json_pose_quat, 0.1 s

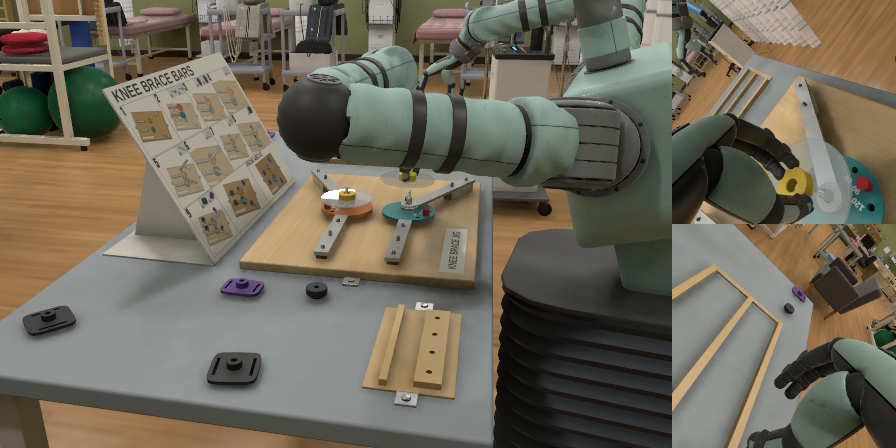R 493 -481 120, 0 0 -100, 100 0 0, 42, tips 13 12 105, 18 67 105, 3 67 105. L 398 12 100, 0 0 -100, -4 100 0, 23, tips 13 -23 104, 20 -58 105, 5 -59 105. Base. Camera 72 1031 432, 38 -85 -37, -91 -41 -1
{"right": {"position": [0.493, -0.481, 0.120], "rotation": [0.002, -0.708, -0.707, 0.000], "gripper": 0.042, "thumb": [0.013, 0.012, 0.105], "index": [0.018, 0.067, 0.105], "middle": [0.003, 0.067, 0.105]}, "left": {"position": [0.398, 0.012, 0.100], "rotation": [0.001, -0.021, 1.000, 0.002], "gripper": 0.023, "thumb": [0.013, -0.023, 0.104], "index": [0.020, -0.058, 0.105], "middle": [0.005, -0.059, 0.105]}, "base": [0.000, 0.000, 0.000]}

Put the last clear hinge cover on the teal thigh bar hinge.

{"right": {"index": [0.018, 0.066, 0.105]}, "left": {"position": [0.397, 0.010, 0.100], "rotation": [0.001, -0.016, 1.000, 0.000], "gripper": 0.008, "thumb": [0.013, -0.035, 0.101], "index": [0.018, -0.050, 0.103], "middle": [0.006, -0.053, 0.103]}}
